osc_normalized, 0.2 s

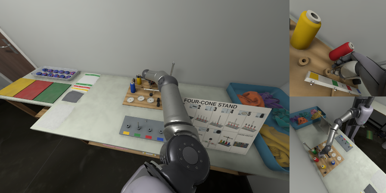R 541 -572 59, 0 0 -100, 25 -97 0, 0, tips 13 33 105, 20 46 105, 5 46 105, -8 34 52. Base. Head -45 49. Camera 106 -58 655, 46 -47 -75, -71 -70 0

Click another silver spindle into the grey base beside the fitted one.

[-0.007, 0.008, 0.129, 0.004, 0.003, -0.013, 1.00, 0.000, 0.000, 0.000, 0.000, 0.000, 0.000, 0.000, 0.000, 0.000, 0.000, 0.006, -0.006, 0.000, 0.000, 0.000, 0.000, 0.000]
